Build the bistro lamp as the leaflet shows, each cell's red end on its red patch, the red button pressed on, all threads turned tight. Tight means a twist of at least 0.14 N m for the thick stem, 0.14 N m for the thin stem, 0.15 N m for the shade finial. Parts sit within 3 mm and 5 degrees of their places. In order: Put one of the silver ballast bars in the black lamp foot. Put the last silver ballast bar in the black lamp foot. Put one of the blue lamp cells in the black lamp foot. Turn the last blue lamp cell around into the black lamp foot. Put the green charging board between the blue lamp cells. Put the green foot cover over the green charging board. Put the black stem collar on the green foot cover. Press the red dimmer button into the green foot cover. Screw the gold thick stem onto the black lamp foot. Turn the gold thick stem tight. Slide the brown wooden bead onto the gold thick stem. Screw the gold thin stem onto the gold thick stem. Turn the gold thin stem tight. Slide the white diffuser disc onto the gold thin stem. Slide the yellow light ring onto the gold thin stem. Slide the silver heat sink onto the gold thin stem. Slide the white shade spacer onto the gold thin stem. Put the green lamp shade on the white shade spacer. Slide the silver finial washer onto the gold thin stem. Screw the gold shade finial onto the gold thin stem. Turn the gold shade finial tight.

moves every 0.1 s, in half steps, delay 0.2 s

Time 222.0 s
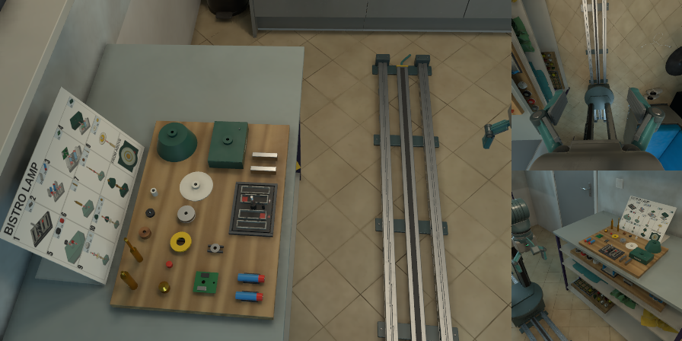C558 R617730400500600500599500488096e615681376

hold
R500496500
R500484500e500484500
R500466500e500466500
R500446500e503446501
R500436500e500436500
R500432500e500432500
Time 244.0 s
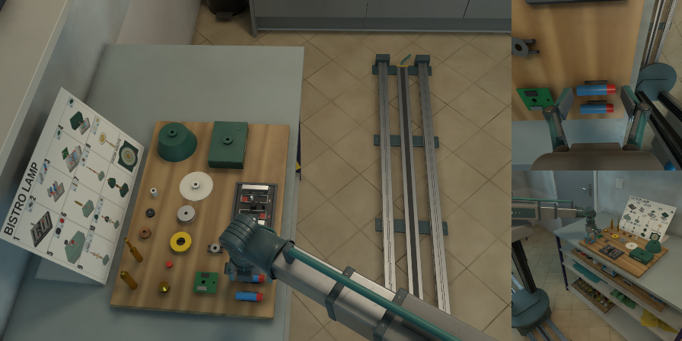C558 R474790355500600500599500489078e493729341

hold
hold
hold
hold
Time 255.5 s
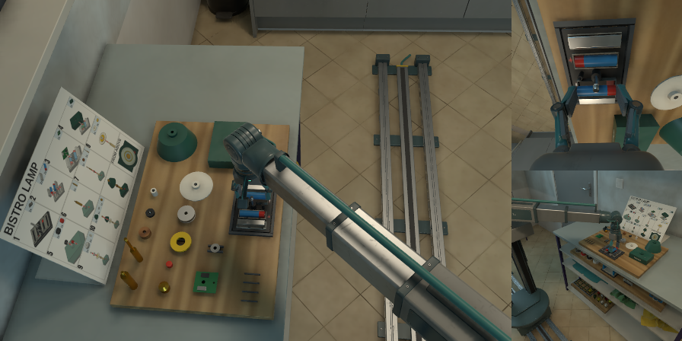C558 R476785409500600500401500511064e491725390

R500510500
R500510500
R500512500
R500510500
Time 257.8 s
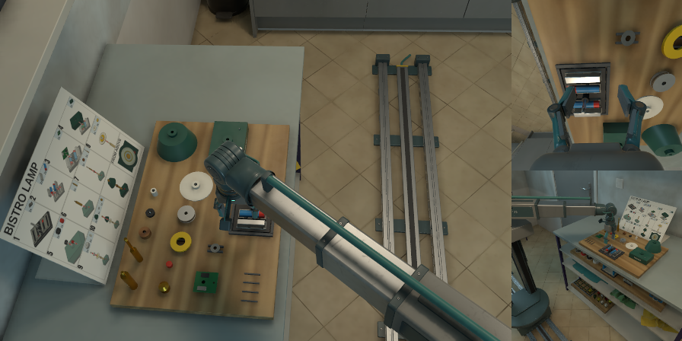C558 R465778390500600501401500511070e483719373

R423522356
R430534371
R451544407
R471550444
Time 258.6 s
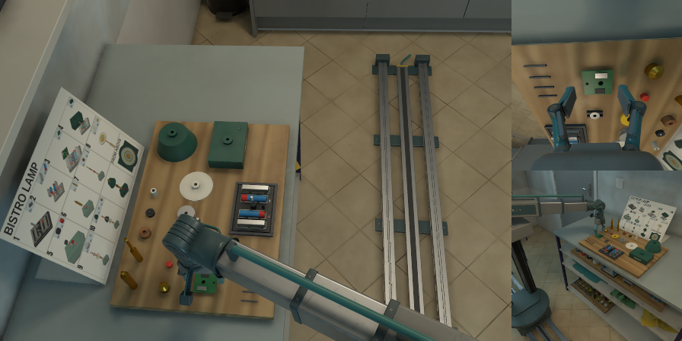C558 R446786354500600500401500511070e467726341

hold
hold
hold
R500514500
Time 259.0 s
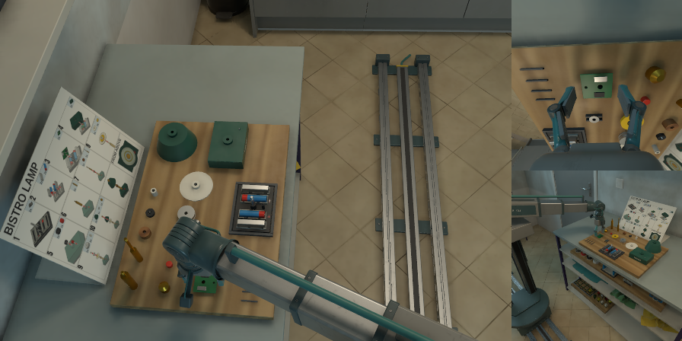C558 R446788354500600500401500511070e467727341

R500526500
R500528500
R500522500
hold
R500506500
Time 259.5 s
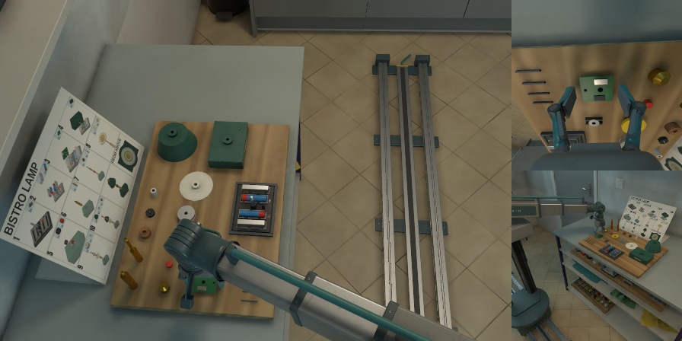C558 R446790354500600500401500511070e467730341

hold
R500502500500500500475
R500500500
hold
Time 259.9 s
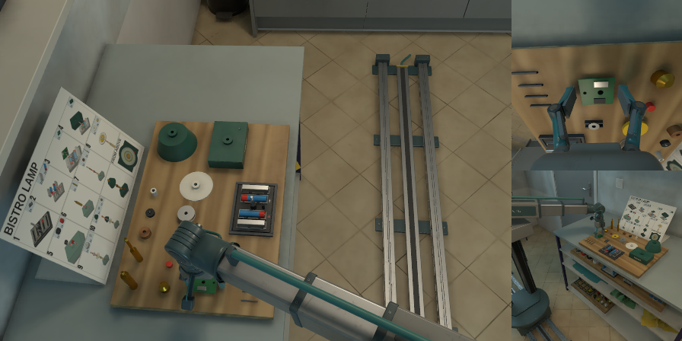C558 R446792354500600500401500511070e467731341

hold
hold
hold
hold
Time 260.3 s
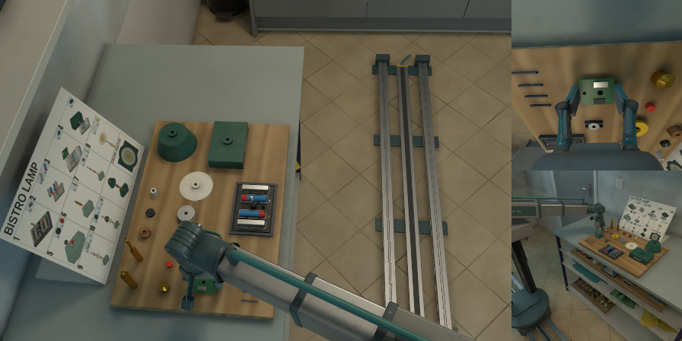C558 R446792354500600500401500511055e467731341

hold
R500492500
R502478503
R511448519
R524420539
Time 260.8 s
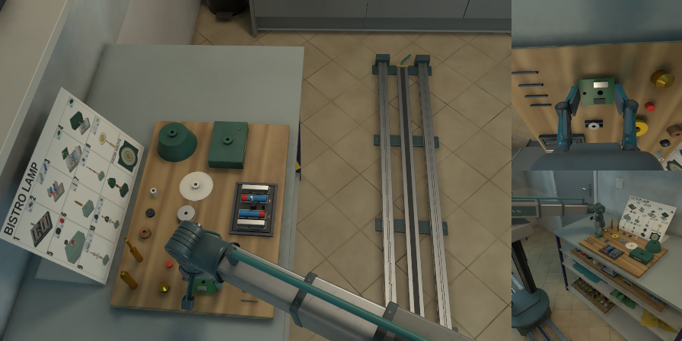C558 R446791354500600500401500511055e467731341

R545410573
R564414604
R580428627
R587442641
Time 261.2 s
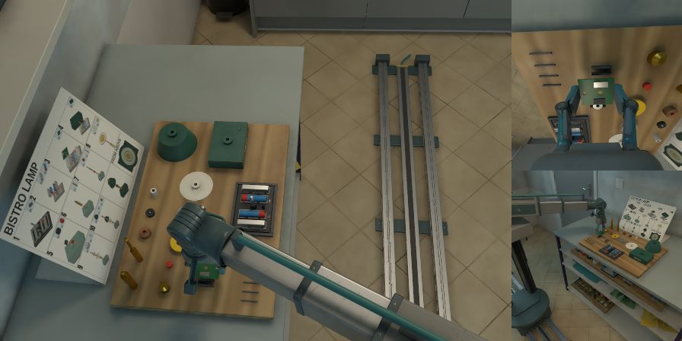C558 R450780361500600500401500511055e470722345

R591458646
R592472648
R587490641
R581508629
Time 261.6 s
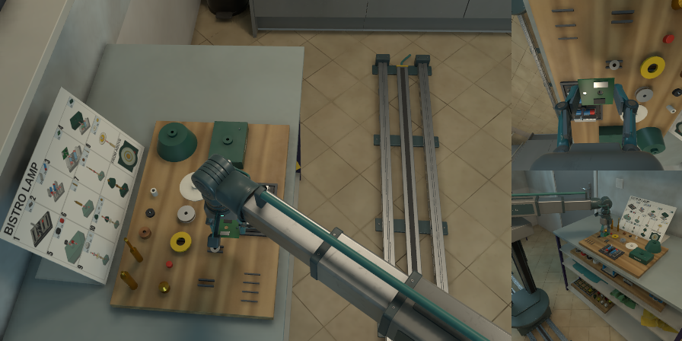C558 R463771383500600499401500511055e481714364

R557526594
R536540556
R514536524
hold
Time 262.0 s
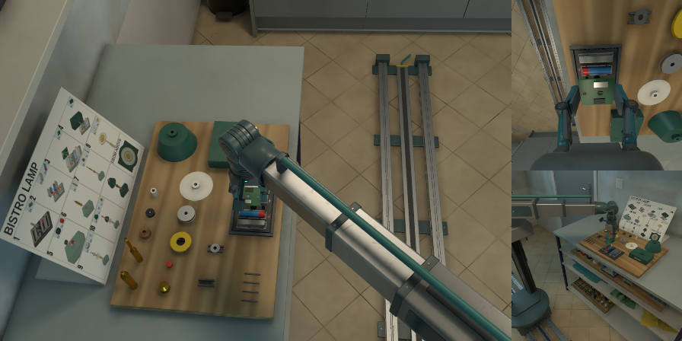C558 R475772402500600499401500511055e491713382

hold
R500504500
hold
hold
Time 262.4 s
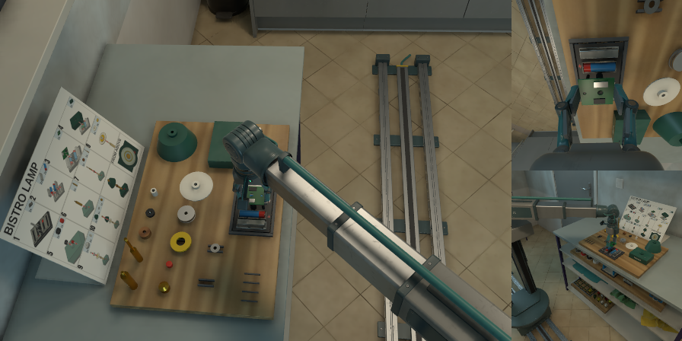C558 R476776403500600500401500511055e493717385

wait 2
R500502500
R500506500
R500510500
R500512500
R500514500
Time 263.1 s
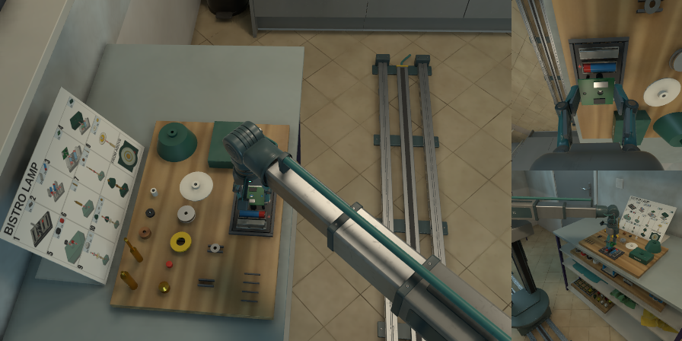C558 R476776403500600500401500511055e493718385

R500514500
R500514500
R500514500
R500514500
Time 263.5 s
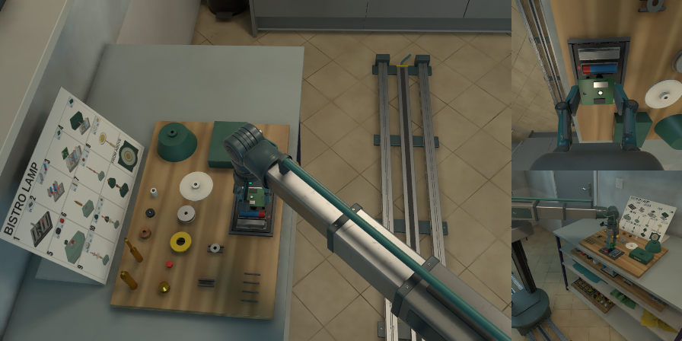C558 R476778403500600500401500511055e493720385

R500516500
R500516500
R500516500
R500514500
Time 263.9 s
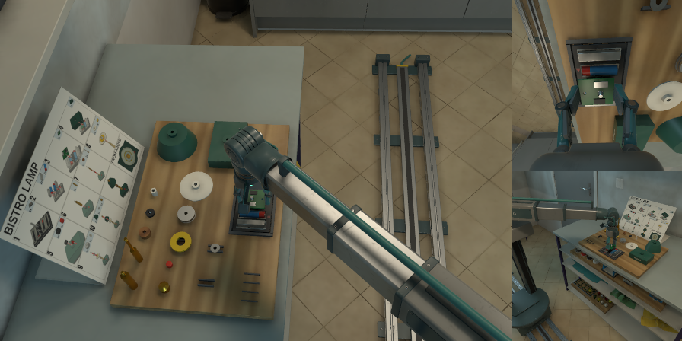C558 R476781403500600500401500511055e493722385

R500514500
R500514500
R500516500
R500516500
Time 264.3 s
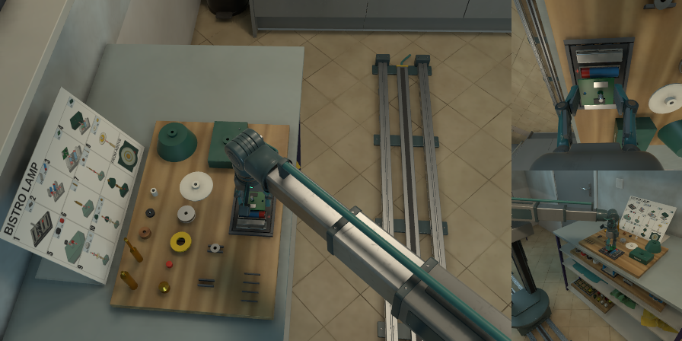C558 R476783403500600500401500511055e493724385

R500514500
R500510500
R500508500500502500512
hold
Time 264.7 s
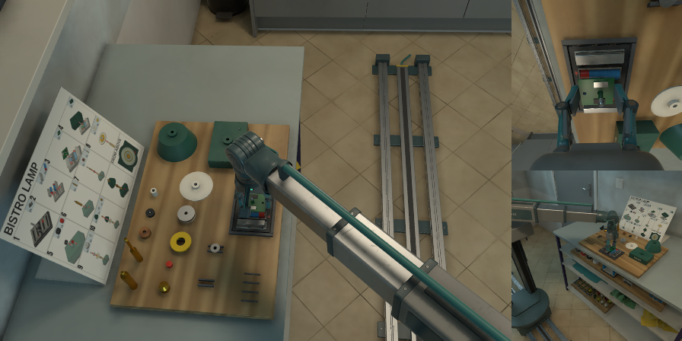C558 R476786403500600500401500511055e493726385

hold
hold
hold
hold
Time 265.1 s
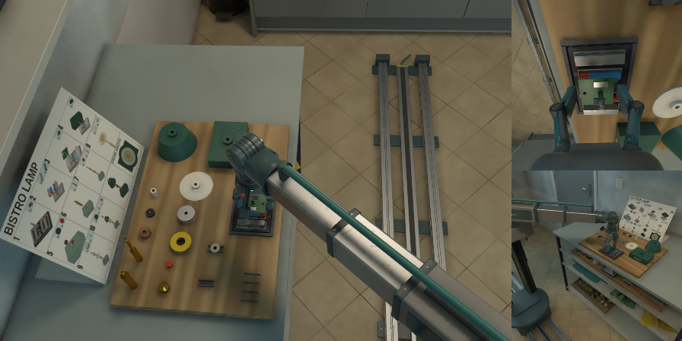C558 R476786403500600500401500512068e493727385

R496476508500508500500
R491454523500520500473
R478434559500544500500
R463430598500570500500
R450438632500590500500
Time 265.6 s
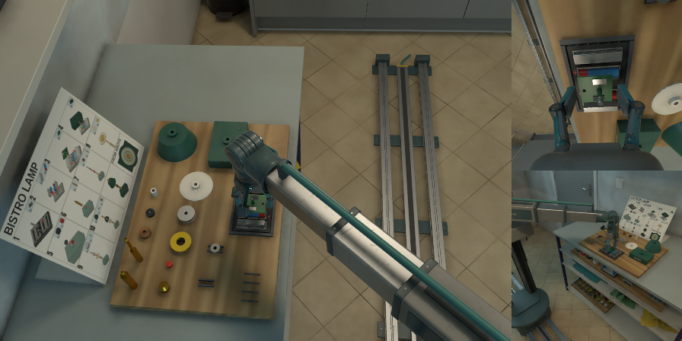C558 R476784404500600500401500515067e492724386

R444450648500602500500
R441466657500606500500
R439480658500606500500
R442500652500598500500
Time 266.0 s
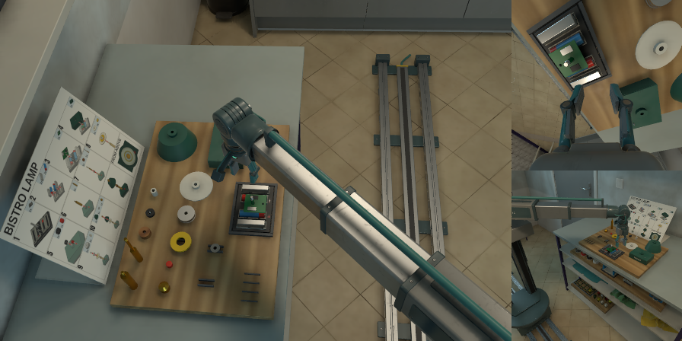C558 R469774422500600500416500555040e485716403

R449518637500586500500
R465534597502562499500
R478544556
R491536523503516501500
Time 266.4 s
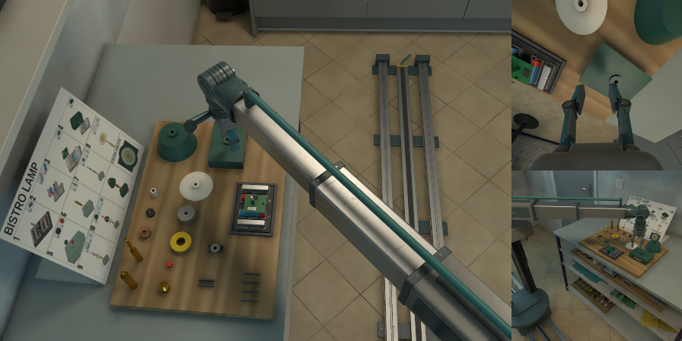C558 R460772446500600499457501590040e475714426

R498522508
hold
R500504500500500500500
hold
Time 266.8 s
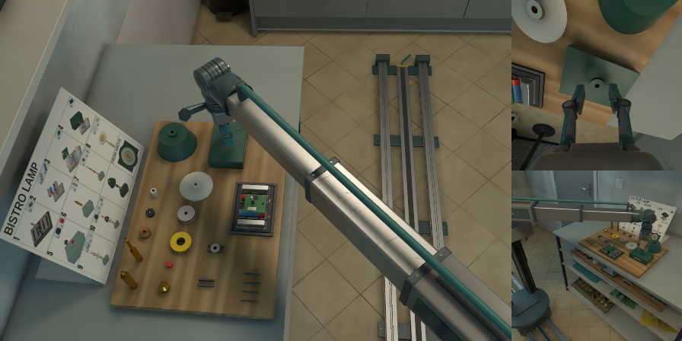C558 R458778453500600500472500596040e473720433

hold
R500500500
hold
R500502500
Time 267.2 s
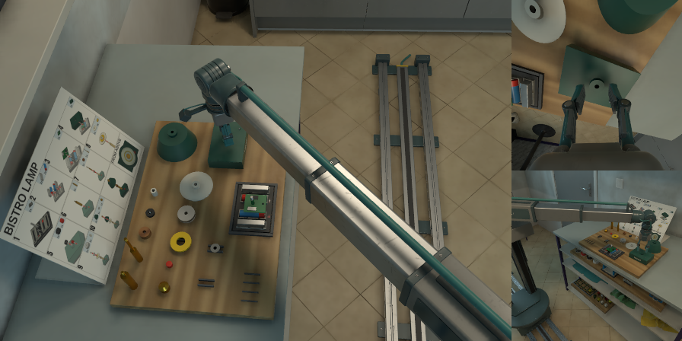C558 R458778453500600500472500596040e473720433

R500514500
R500526500
R500528500
R500522500
R500512500
hold
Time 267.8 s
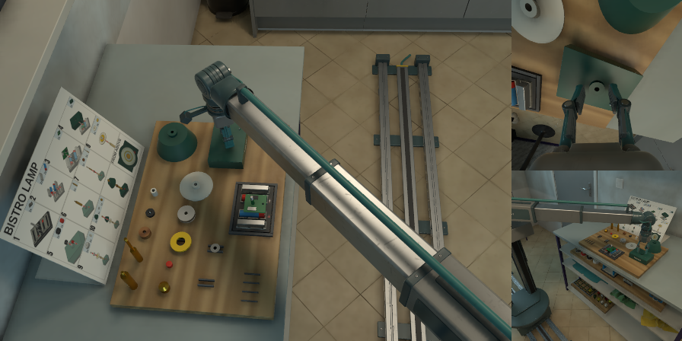C558 R458781453500600500472500596040e473723433

hold
R500500500500500500474
hold
hold
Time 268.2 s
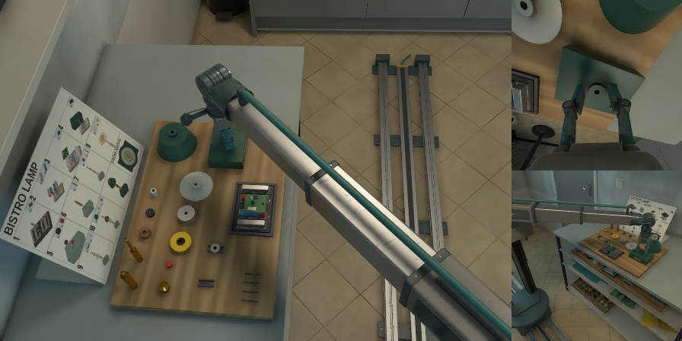C558 R458783453500600500472500596040e473724433

hold
hold
hold
hold
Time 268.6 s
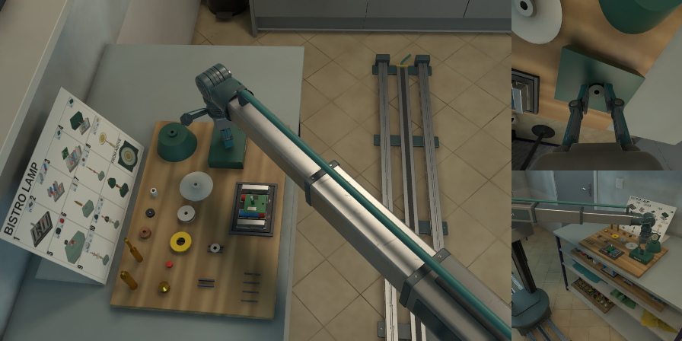C558 R458783453500600500472500596025e473724433

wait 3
R500492500
R502478499
R505450487
R512424468
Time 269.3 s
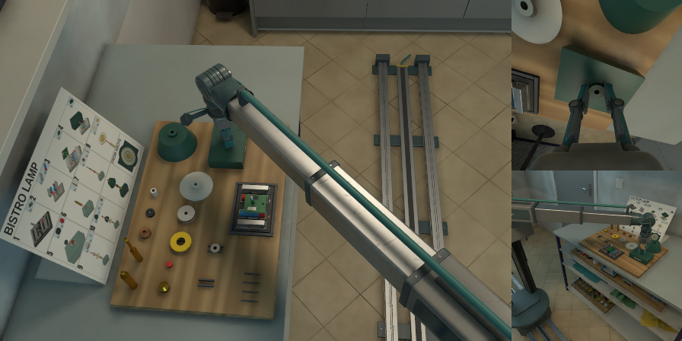C558 R458782453500600500472500596025e473724433

R524412433
R534414401
R543426376
R547440363
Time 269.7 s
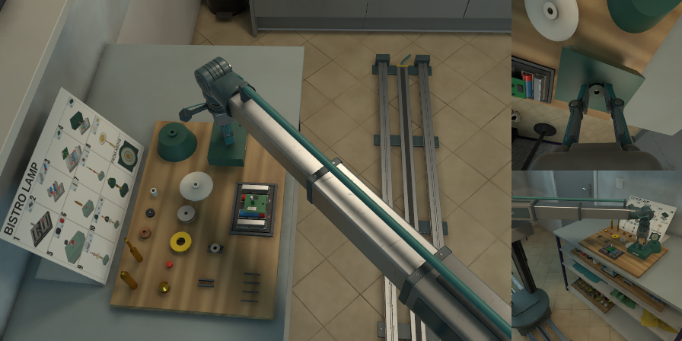C558 R460771447500600500472500596025e474715429

R550454357
R553468354
R552484357
R546500366
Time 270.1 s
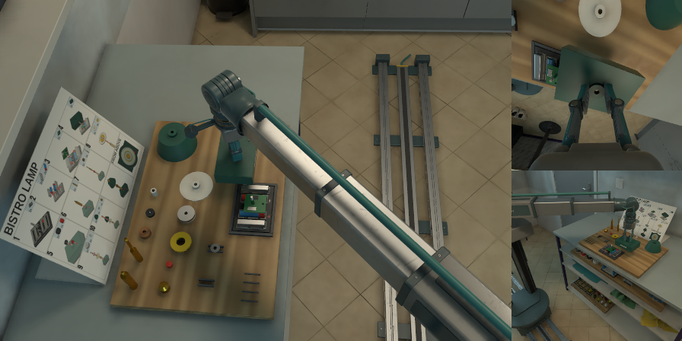C558 R467762426500600500472500596025e482706409

R535526399
R522548436
R510562469
R504564488
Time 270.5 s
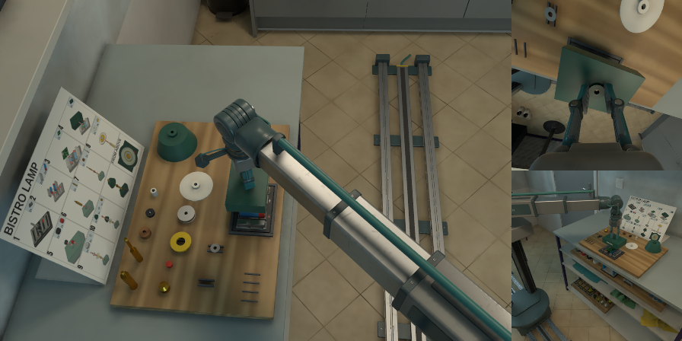C558 R474763406500600501472500596025e490705388

R502548496
R502528499
hold
R500504500
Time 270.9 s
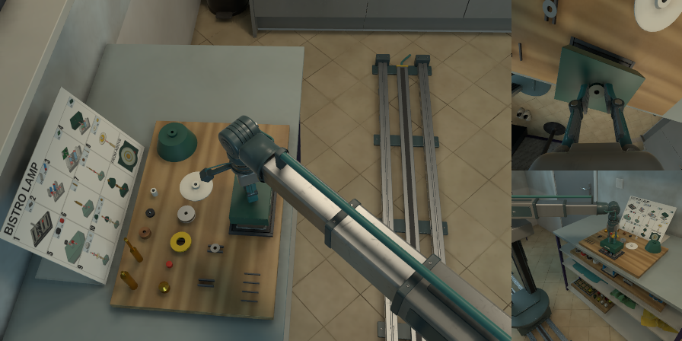C558 R475772403500600500472500596025e491713385

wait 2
R500500500
R500502500
R500506500
R500510500
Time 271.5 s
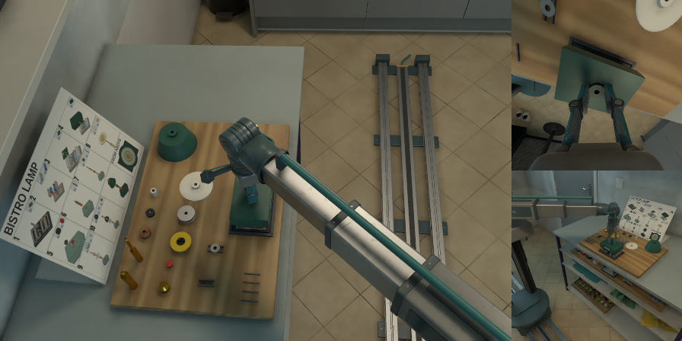C558 R475773403500600500472500596025e491715385

R500514500
R500514500
R500514500
R500514500
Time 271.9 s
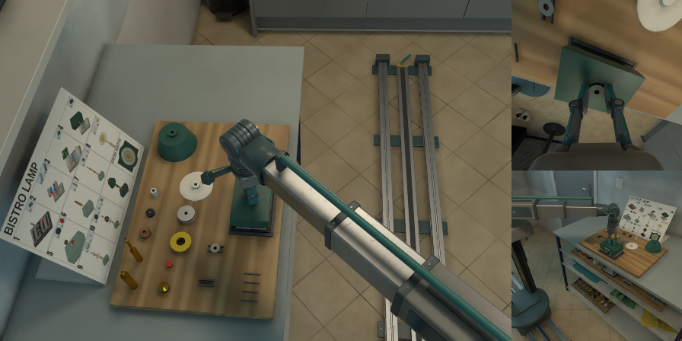C558 R475775403500600500472500596025e491716385

R500514500
R500514500
R500514500
R500514500
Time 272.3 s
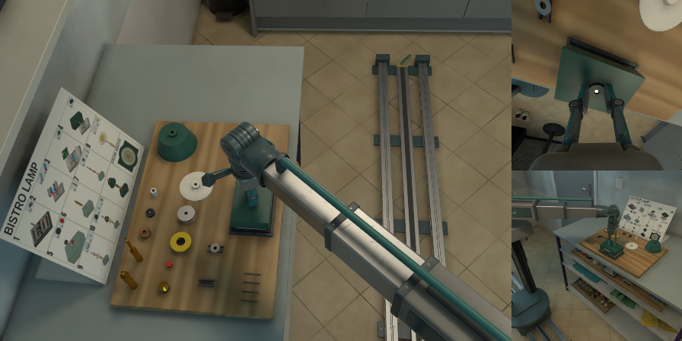C558 R475777404500600500472500596025e491718385

R500514500
R500514500
R500512500
R500508500
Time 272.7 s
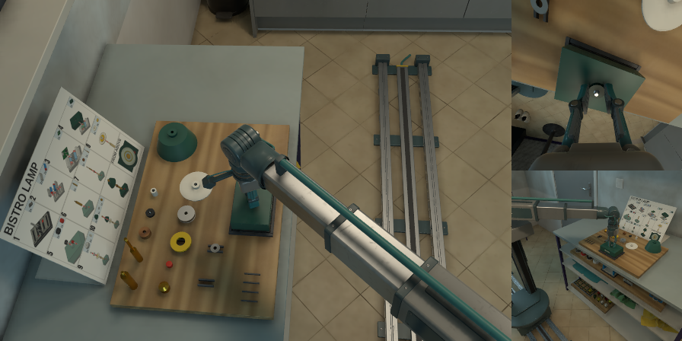C558 R475779404500600500472500596025e491720385

R500506500500500500511
hold
hold
hold
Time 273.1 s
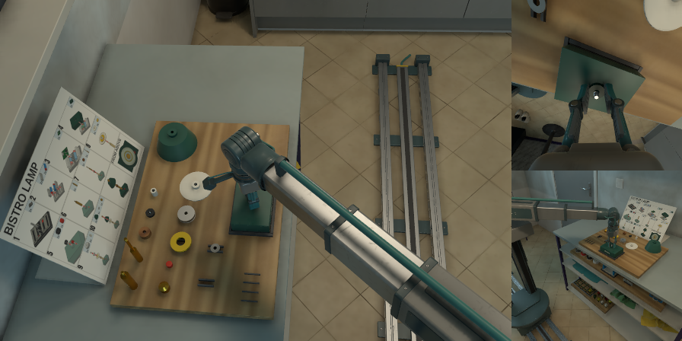C558 R475781404500600500472500596027e491722385

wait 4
R490476500
R476456500
R434442499
R391446500
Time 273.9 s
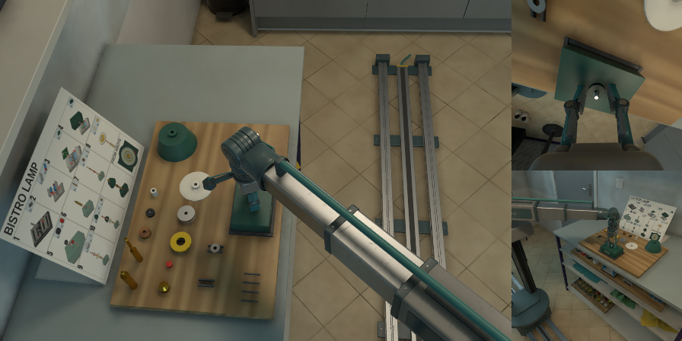C558 R475780404500600500472500596036e491721385

R354464499
R332480499
R326498498
R325512499
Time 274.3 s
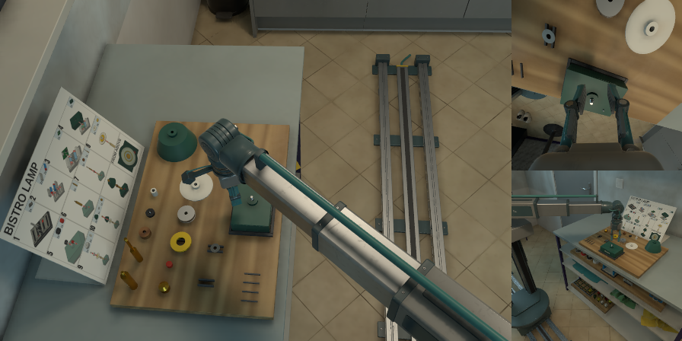C558 R461772404500600500472500596036e478714386

R325524499
R326534498
R335548500
R351560498
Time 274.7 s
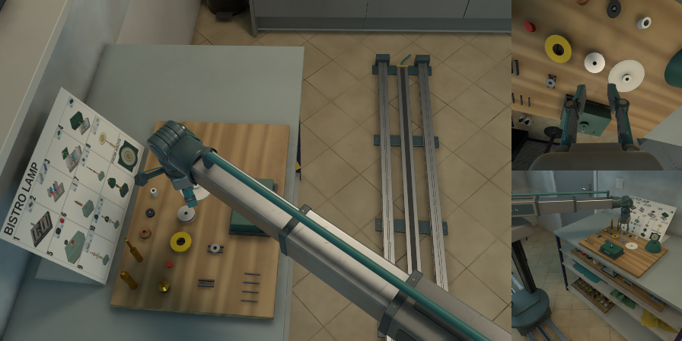C558 R433773404501600500472500596036e452715387

R392566499
R437564500
R473548499
hold
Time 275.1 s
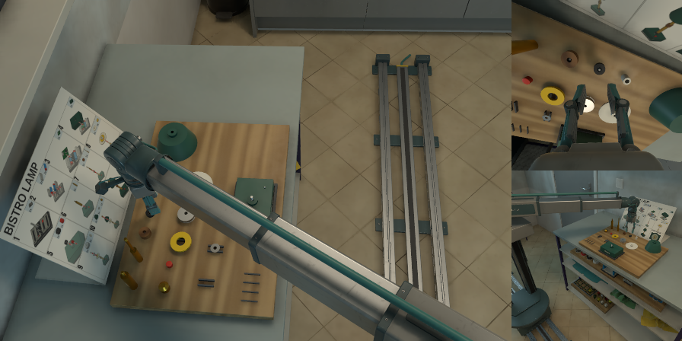C558 R409781403501600500472500596036e429722389

R497512499
hold
hold
hold
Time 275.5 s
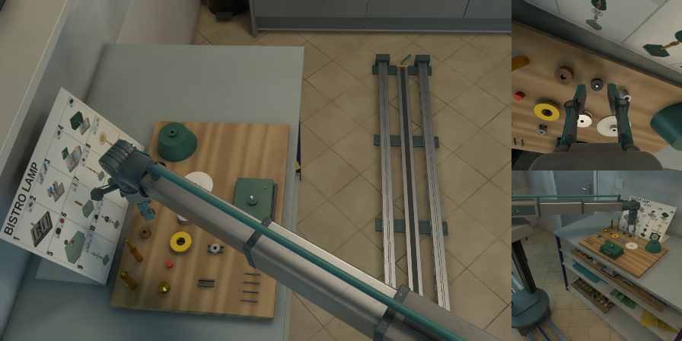C558 R406787403500600500472500596036e426728389

hold
R500514500
R500526500
R500528500
R500522500
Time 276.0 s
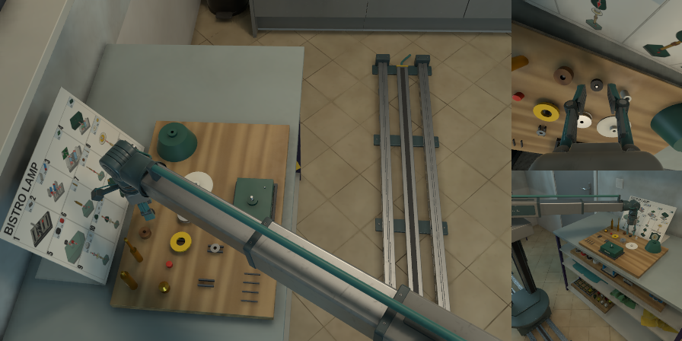C558 R406788404500600500472500596036e426728389

R500512500
hold
hold
R500500500500500500475
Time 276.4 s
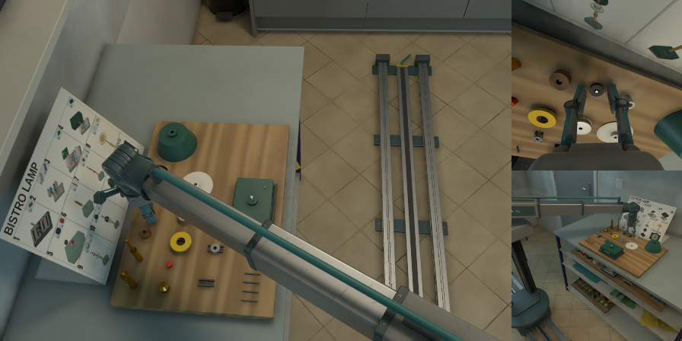C558 R406792404500600500472500596036e426732389

hold
hold
hold
hold
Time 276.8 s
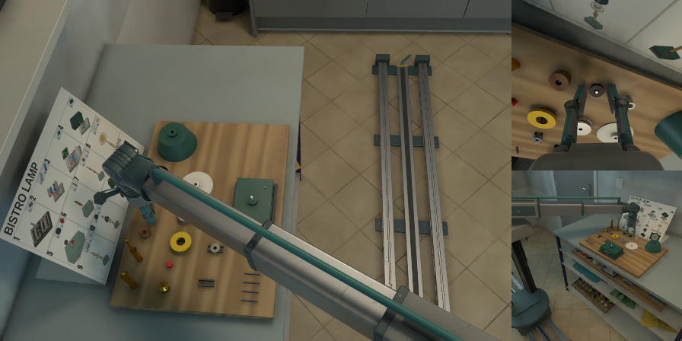C558 R406792404500600500472500596032e426732389

hold
hold
hold
hold
